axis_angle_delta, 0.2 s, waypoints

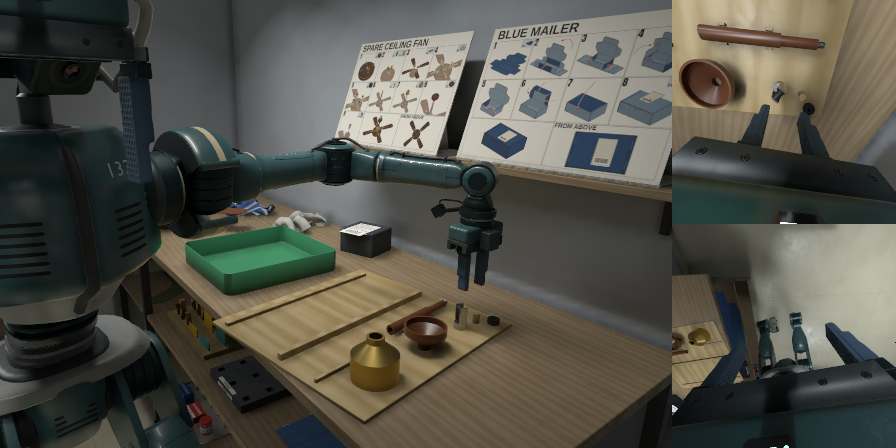R 405 -99 423, 0 0 -100, 0 -100 0, 110. L 334 647 112, 0 0 -100, 18 98 0, 40. Base. Camera 756 -196 477, -66 70 -26, 72 69 1

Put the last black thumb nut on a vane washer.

right position: 0.0 0.0 0.0
left position: 2.6 2.1 -2.8; rotation: 0.00 0.00 1.00 9.0
base: 0.0 0.0 0.0
